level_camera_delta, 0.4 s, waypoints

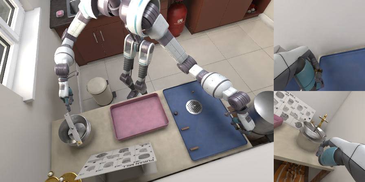R -604 1010 523, -1 97 -26, -5 -26 -97, 0, tips 45 96 117, 40 136 150, 8 50 80. L 573 1059 297, 0 100 0, -67 0 74, 1, tips 24 -41 133, 27 -71 135, 9 -55 80. Base. Camera 1113, -8 86 50, 100 9 0

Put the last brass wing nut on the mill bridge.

R500500500t500500500i500499500m500500500 L476438495500502500499t501496498i501504498m500500500 B500500500
